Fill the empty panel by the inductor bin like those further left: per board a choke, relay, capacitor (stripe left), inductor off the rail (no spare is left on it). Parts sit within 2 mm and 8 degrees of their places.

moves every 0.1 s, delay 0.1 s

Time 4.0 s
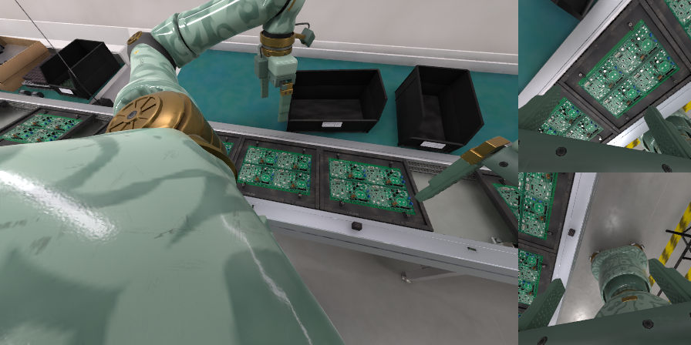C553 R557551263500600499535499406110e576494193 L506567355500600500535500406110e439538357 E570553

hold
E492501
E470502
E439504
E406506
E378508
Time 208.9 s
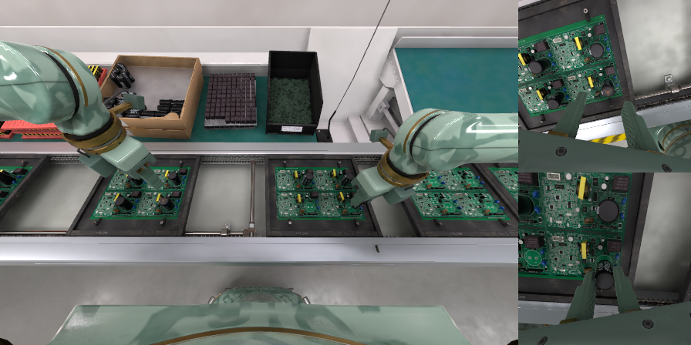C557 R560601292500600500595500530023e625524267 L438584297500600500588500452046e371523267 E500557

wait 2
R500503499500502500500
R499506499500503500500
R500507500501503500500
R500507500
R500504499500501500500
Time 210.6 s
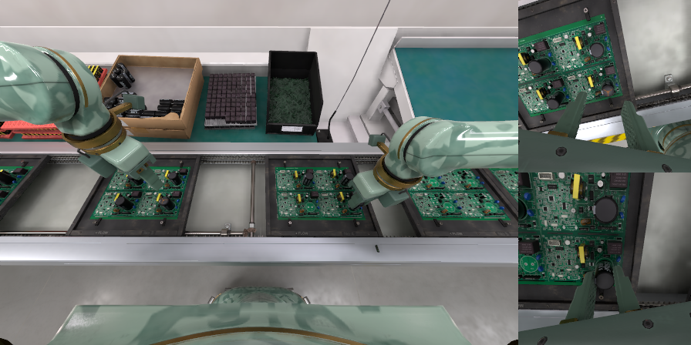C557 R560604292500600500597500526023e624525268 L438584297500600500588500452046e372523267 E500557

hold
R500502500
R500504500
R500505499
R500506499
hold
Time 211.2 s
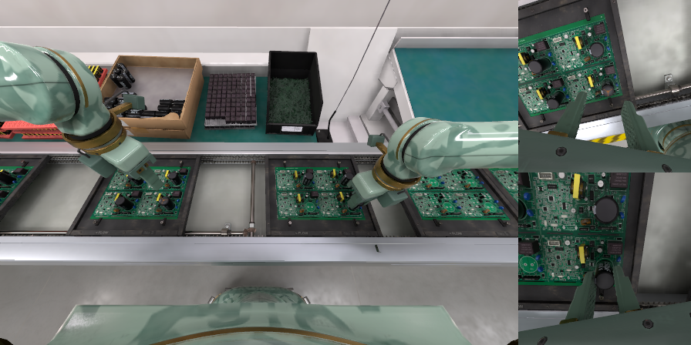C557 R560604293500600500597499526023e624525268 L438584297500600500588500452046e372523267 E500557

hold
hold
R501505499
R501507500
hold
hold
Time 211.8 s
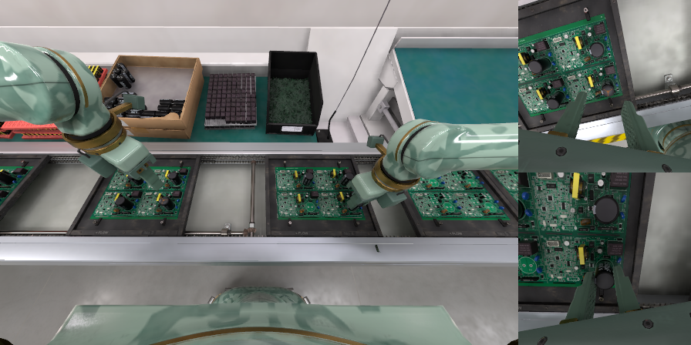C557 R560605293500600500597500526023e624526268 L438584297500600500588500452046e372523267 E500557

hold
R500503499
R500500499500500500510
hold
hold
R500499500
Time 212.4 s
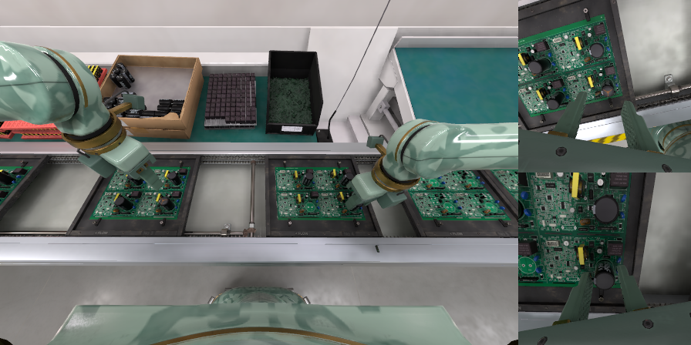C557 R560605292500600500597500526033e624526268 L438584297500600500588500452046e372523267 E500557

R500499500
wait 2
R500492500 L503497503501497499504
R499484500500499501504 L507494508503493499500
R495477500499491506500 L513489516506486499500
R491472501498483512500 L518485523508481499500
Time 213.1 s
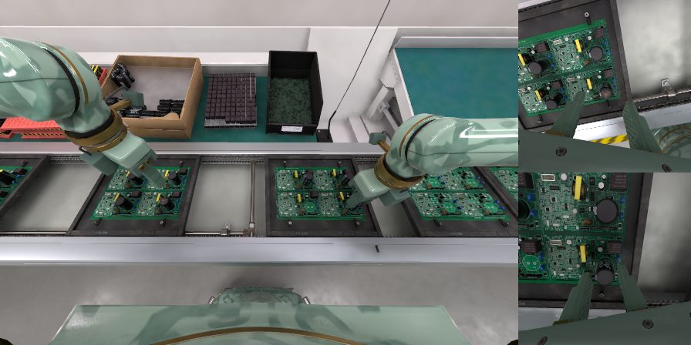C557 R560602292500600500597500526033e625524267 L439583298501600502590500456050e372522268 E500557

R487473502498475518500 L520483525508478498500
R485476503499470522500 L519483524508479498500
R483476503501469525500 L515487518507484498500
R483475503503469526500 L509492511504490499500
R483475502506470527500 L503496505502495500500
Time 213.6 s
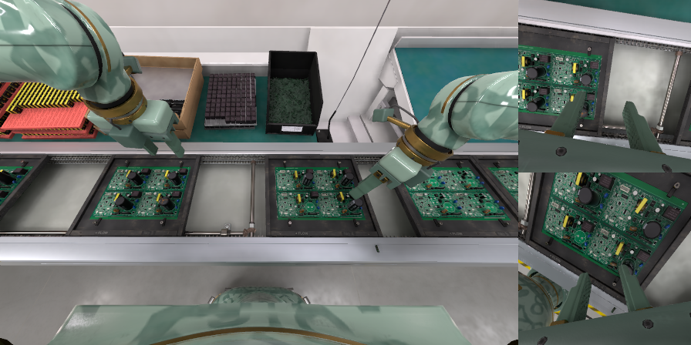C557 R553588294468594490569531566037e630527258 L449575311500599516600501491050e380514276 E500557

R483476503509472527500 L500499501501499500500
R485477503510475526500
R487479502510480523500
R491485501508486517500
R495491500505491511500
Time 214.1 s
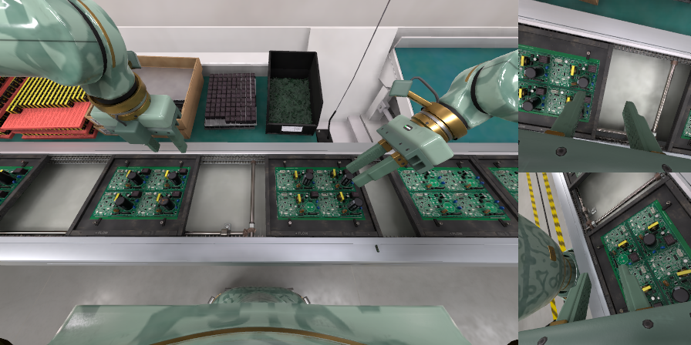C557 R544574295433571478508537593037e631532255 L450574312500598517600501495050e382513277 E500557

R498496500
R499498500501499501500
hold
hold
R500500499
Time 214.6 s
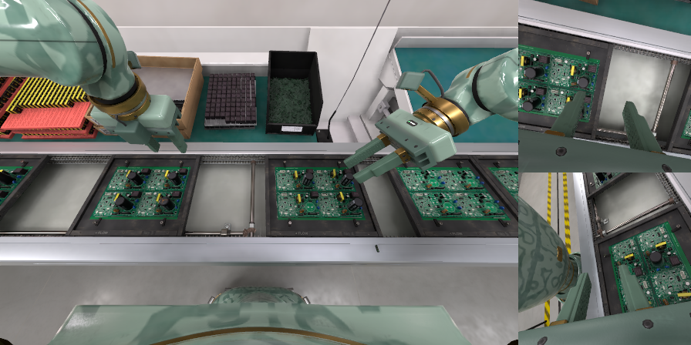C557 R543572296429567476500534594037e631532255 L449574312500598517600501495050e382513277 E500557

hold
R500500499
R500501499
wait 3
B500503501
B500512501
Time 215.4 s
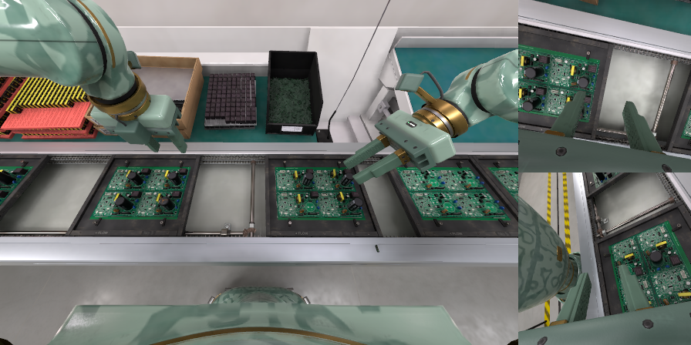C557 R543573296429567476500534594037e631532255 L449574312500598517600501495050e381513277 E500557

B501525500
B503538500
R497499500 L498500500 B504548500
B504555500
B504559500
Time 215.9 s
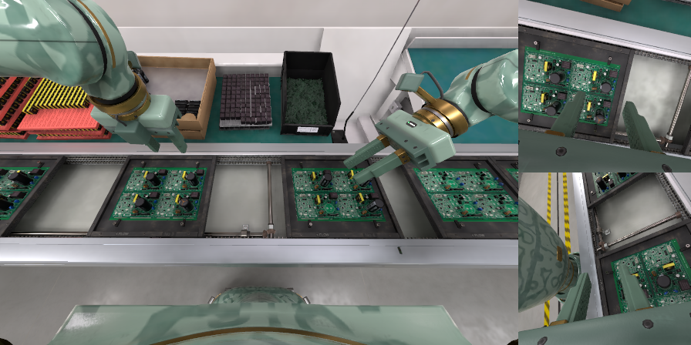C557 R543573296429567476500534594037e628532256 L450574312499598517600501495050e379513277 E500557

B504562500
B504561500
B504555500
B503547500
B502537500
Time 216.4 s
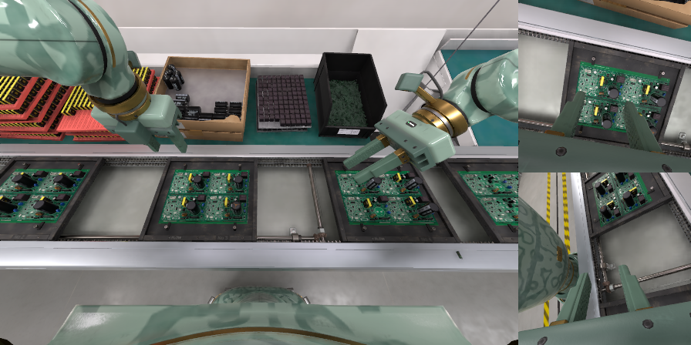C557 R543573296430567476501534594037e632532255 L450574312500598517600501495050e382513277 E500557

B502525500
B501513501
hold
hold
hold
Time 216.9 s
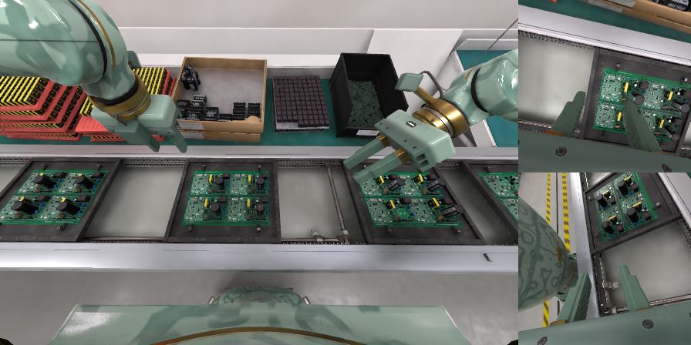C557 R543573296429567476500534594037e631532255 L450574312500598517600501495050e382513277 E500557

hold
L499499507
L500497516
L500495531
L500493545
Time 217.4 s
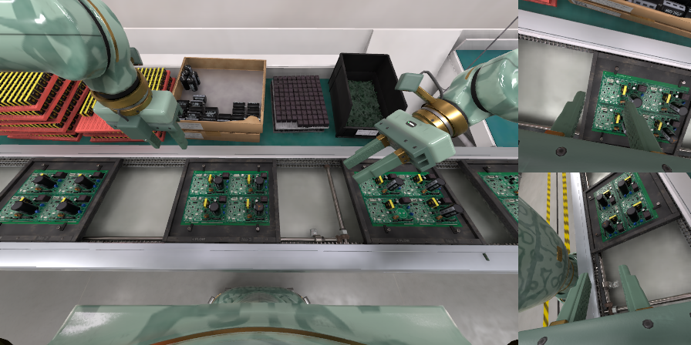C557 R543573296429567476500534594037e631532255 L450574315500599517600501495050e382513278 E500557

L500492555
L500491560
L499490562
L499490564
L500491563
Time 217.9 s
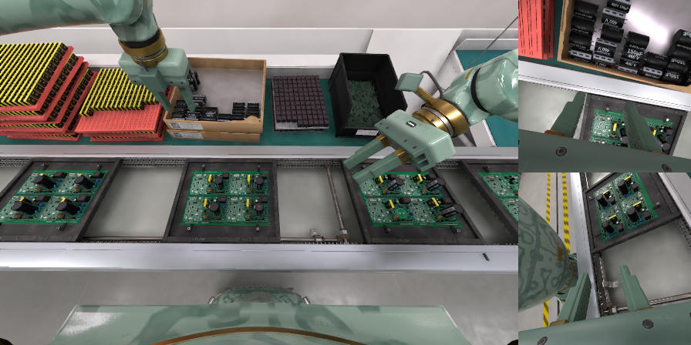C557 R543573296429567476501534594037e631532255 L450569345500599516600501495050e394515289 E500557

L500492561
L499501554
L500511545
L500516527
L500515511
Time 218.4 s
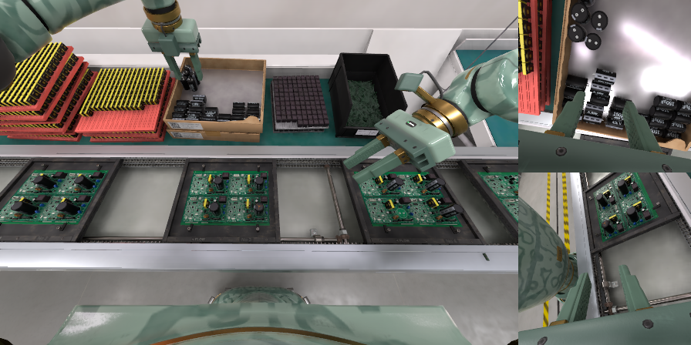C557 R543573296429567476501534594037e631532255 L450570375500599516600501495050e418521301 E500557

L499509503
hold
hold
hold
hold
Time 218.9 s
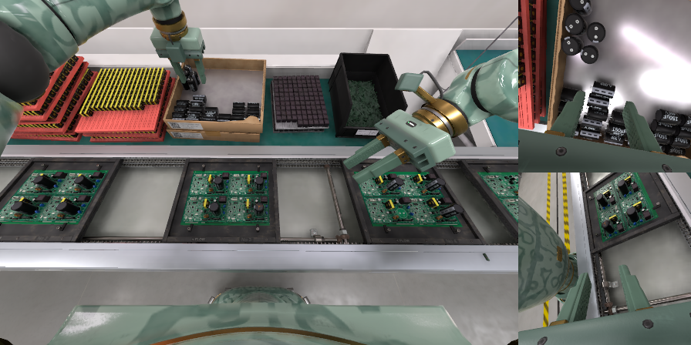C557 R543573296429567476500534594037e631532255 L450574378500599517600501495050e420524302 E500557

hold
hold
hold
L501499499
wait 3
L500507499501501500503
L499515499501501501500
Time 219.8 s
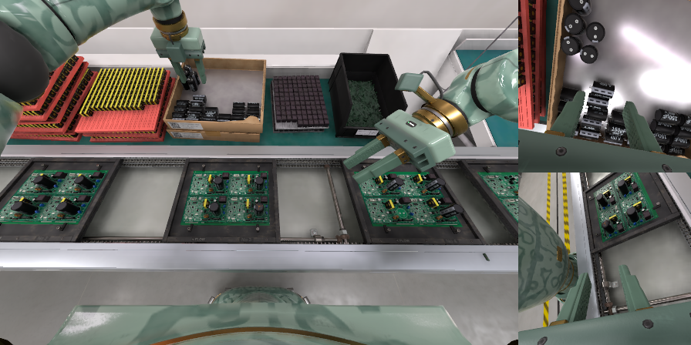C557 R543573296429567476500534594037e631532255 L450575378500598517600501495052e420524302 E500557

L498523500
L499527501
L500524501500501500500
L500515501
L500507500500500500500
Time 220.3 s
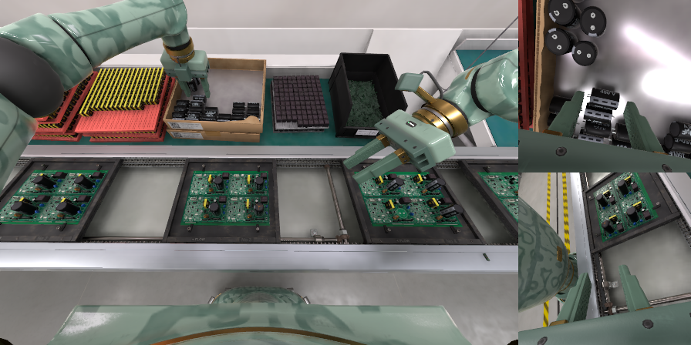C557 R543573296429567476500534594037e631532255 L450587378499598517600502494053e419530303 E500557

hold
hold
L500499500500500500478
hold
hold
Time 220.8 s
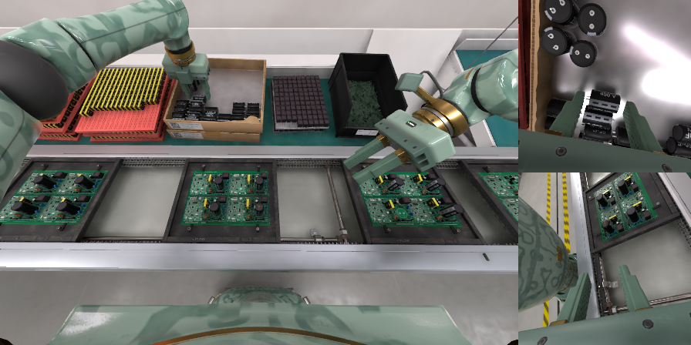C557 R543573296429567476500534594037e631532255 L450588379499598517600502494037e420531303 E500557

hold
hold
L500499499500500500492
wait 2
R493499501 L499491498
R484499504 L500481496
R471499507 L503467490499500499500e493479495
R459499510 L509460482497499496500e490474493
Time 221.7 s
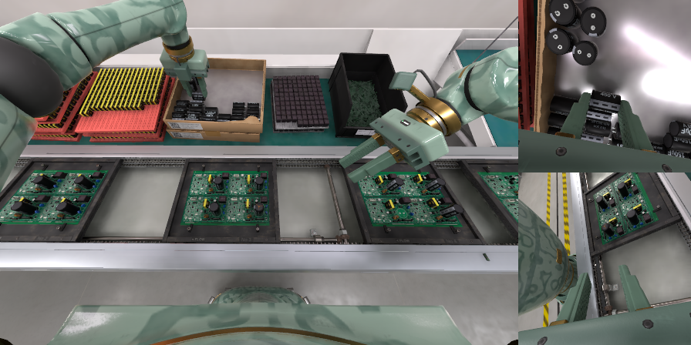C557 R538573297429567476500534594037e628531262 L450582378499598517600502494037e418526302 E500557

R454499512 L521473465494498490500
R454499512 L534492449490498484500
R465499509 L540501441487498482500
R479499505 L541502440487497481500
R491499502 L542501440487497481500
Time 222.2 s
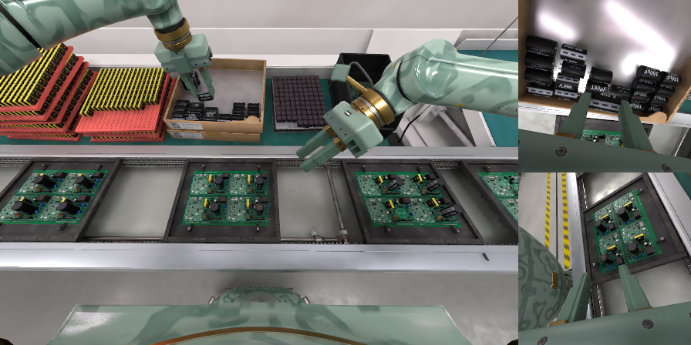C557 R518573302430567476500534594037e618530277 L463574358518598506598482498037e407522298 E500557

L542500440487498481500
L541500440487498481500
L541500440487498481500e483516492
L541499440487497480500e486517493
L541500442487497481500
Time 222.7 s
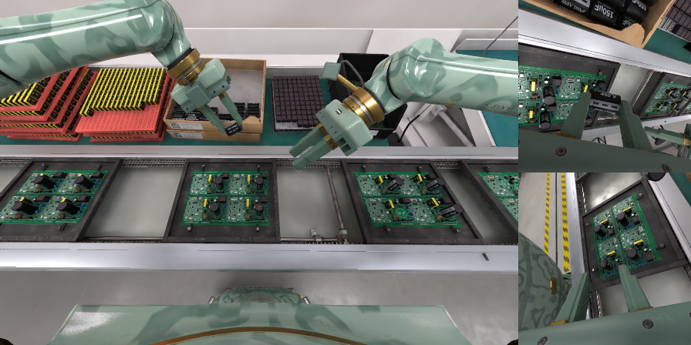C557 R515572303429567476500534594037e616530279 L487574323553583485585448512037e395530292 E500557

L540505449489498484500
L537510459492499488500
L529512473496499493500
L518511487498499497500
L508507495
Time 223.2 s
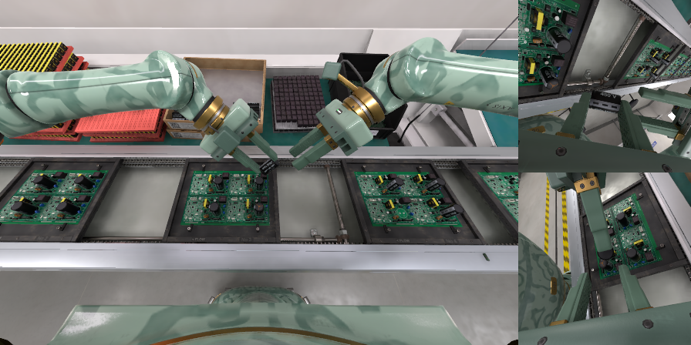C557 R515572303429567476500534594037e616530279 L504577302570567476572434523037e396538293 E500557

L503503498
L501500499
hold
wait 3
R501499500
hold
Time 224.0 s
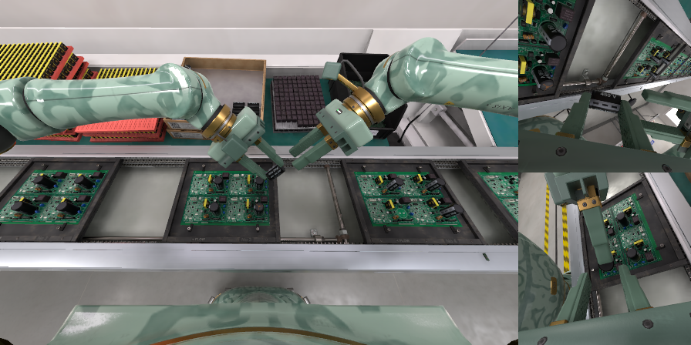C557 R515572303429567476500534594037e617530279 L507579301570567476571434524037e398540294 E500557

hold
hold
R495504499e496499504
R489508498e494500507
R486511497e492503509
R486512496e493505508
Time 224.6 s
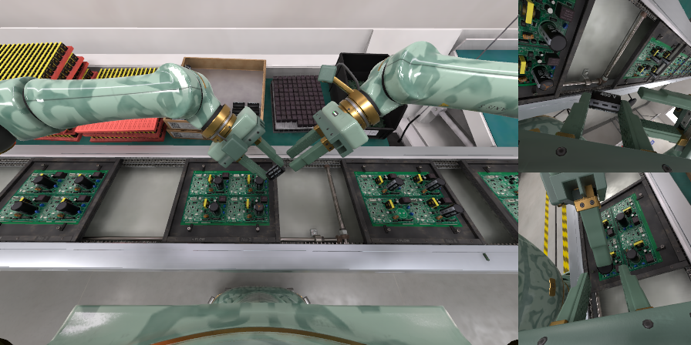C557 R513574303429567476500534594037e615530280 L507579301570567476571434524037e398540294 E500557

R488511496500500501500e493504507
R490508496
R494504497
hold
hold
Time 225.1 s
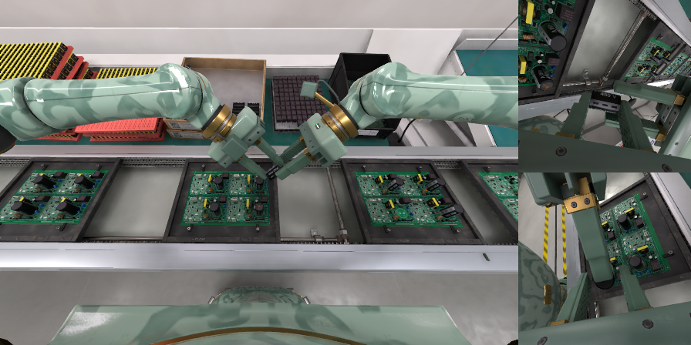C557 R507579301429566476500534594037e612532284 L507579301570567476571434524037e398540294 E500557

R501500500500500500462
R500500500
hold
R500499499
hold
hold
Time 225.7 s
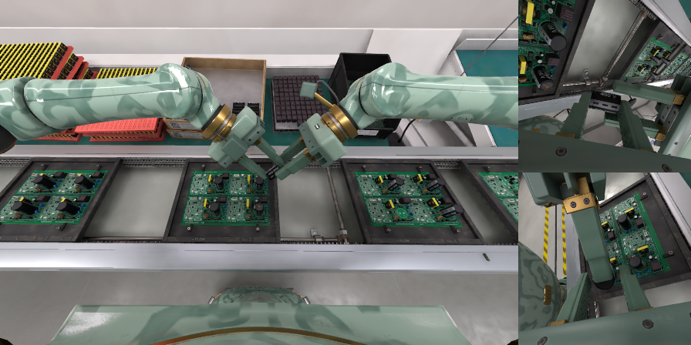C557 R507579301429566476500534594037e612532284 L507579301570567476571434524037e398540294 E500557

hold
hold
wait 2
L500499500500501500510
L500499500500501500509
L500500499
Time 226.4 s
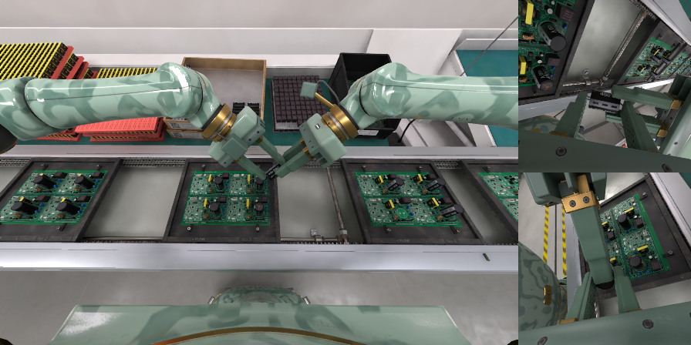C557 R507579301429566476500534594023e612532284 L507579301570567475571434524046e398540294 E500557

hold
L497497500
L493492502
L483488504501501501500
L469484504503503503500
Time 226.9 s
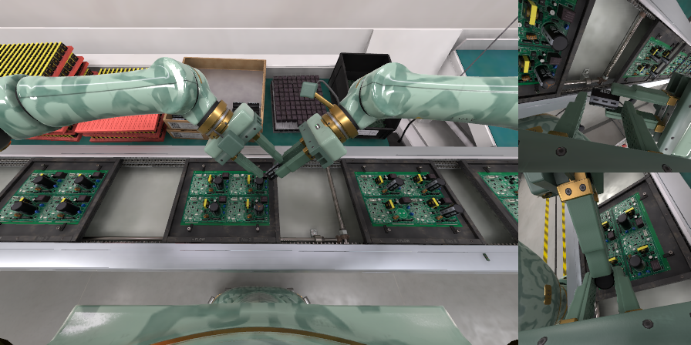C557 R507579301429566476500534594023e612532284 L504577301570567475571434523046e397539293 E500557

R504500499501499499500 L455488501507507508500
R512501497502499497500 L444501495511513515500
R526503494503498493500 L438510492514518520500
R543506492505496488500 L435513491516519522500
R556508490507495485500 L435513491516519522500
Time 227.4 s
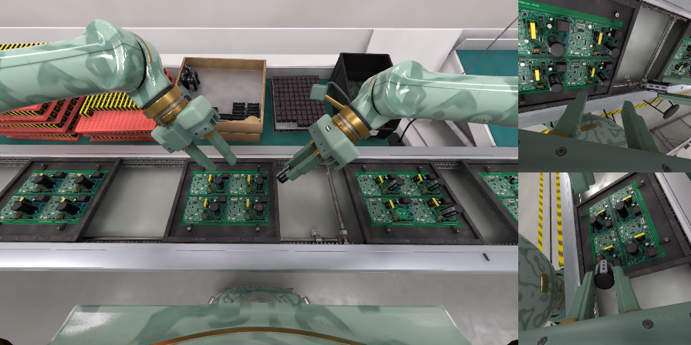C557 R518581299437574477500529596023e617530278 L473577300543588479589454491046e383530282 E500557

R565509489508494483500e525489465 L434512491516519522500
R568509488508493481500 L437511492515518521500
R568508488508493481500 L444510494513516519500
R569509489509494481500 L455508496511514516500
R569509489509494481500 L470505497507509512500
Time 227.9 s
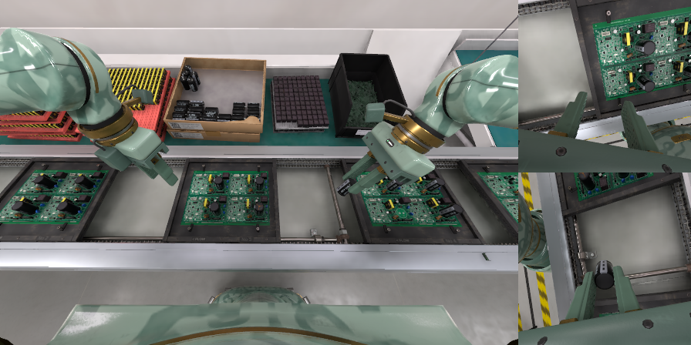C557 R555586294466593486496514599023e631528256 L442583297506600497589493455046e372527269 E500557

R569508489508493481500 L484502498504505507500
R571507489508493480500 L493501499
R562513490507495482500
R549524492506496486500
R533528495504497491500
